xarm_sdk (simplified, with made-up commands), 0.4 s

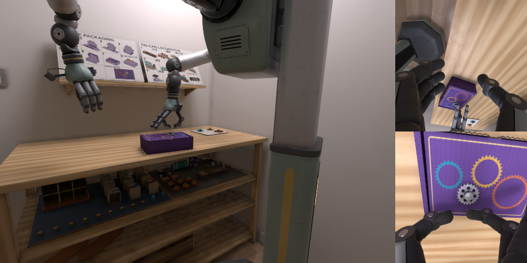R 491 -125 899, 2 5 -100, 33 94 5, 18, tips 0 -21 128, 23 101 131, 0 15 132, -23 101 131. L 539 267 1020, -4 -21 -98, 99 -14 -1, 53, tips 0 36 145, 23 -35 147, 0 -35 147, -23 -35 147. Base. Camera -178 624 1059, 55 -82 -18, -83 -56 1
right.set_servo_cartesian([491.0, -124.6, 899.5, 177.1, 0.3, 160.4])
right.set_gripper_position(123)
right.move_thumb(0.0, -20.9, 128.4)
right.move_index(23.0, 100.9, 130.6)
right.move_middle(0.0, 15.1, 131.7)
right.move_ring(-23.0, 100.7, 130.7)
left.set_servo_cartesian([539.0, 266.6, 1020.4, -179.3, 12.3, 82.0])
left.set_gripper_position(360)
left.move_thumb(0.0, 36.4, 145.0)
left.move_index(23.0, -34.8, 146.6)
left.move_middle(0.0, -34.7, 146.8)
left.move_ring(-23.0, -34.8, 146.9)
base.move(0.0, 0.0, 0.0)

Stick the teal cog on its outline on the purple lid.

right.set_servo_cartesian([518.8, -233.9, 906.1, 176.5, 3.6, 162.3])
right.set_gripper_position(196)
right.move_thumb(0.0, -24.2, 129.3)
right.move_index(23.0, 102.4, 129.1)
right.move_middle(0.0, 22.3, 130.4)
right.move_ring(-23.0, 102.3, 129.2)
left.set_servo_cartesian([538.8, 265.2, 1020.8, -179.3, 12.1, 82.0])
left.set_gripper_position(361)
left.move_thumb(0.0, 36.5, 145.0)
left.move_index(23.0, -35.4, 146.6)
left.move_middle(0.0, -34.9, 147.0)
left.move_ring(-23.0, -34.5, 146.9)
base.move(-0.1, 0.2, 0.0)
